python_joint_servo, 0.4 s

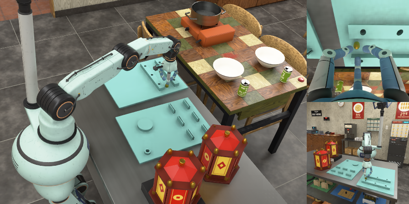R joints -18 72 33 -2 69 -42, 673 223 880, 3 1 -100, 50 87 2, 28, tips 0 -22 146, 19 11 147, -19 11 146. Torso joints 312. Base. Camera -220 -1066 2186, 39 61 -69, 88 -47 8
arm.servo_j([-0.316, 1.254, 0.575, -0.030, 1.201, -0.726])
arm.gripper.move(0.028)
arm.move_thumb(0.000, -0.022, 0.146)
arm.move_index(0.019, 0.011, 0.147)
arm.move_middle(-0.019, 0.011, 0.146)
torso.move(0.312)
base.move(0.000, 0.000, 0.000)

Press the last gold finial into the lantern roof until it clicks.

arm.servo_j([-0.312, 1.254, 0.583, -0.027, 1.197, -0.624])
arm.move_thumb(0.000, -0.022, 0.147)
arm.move_index(0.020, 0.011, 0.147)
arm.move_middle(-0.020, 0.011, 0.146)
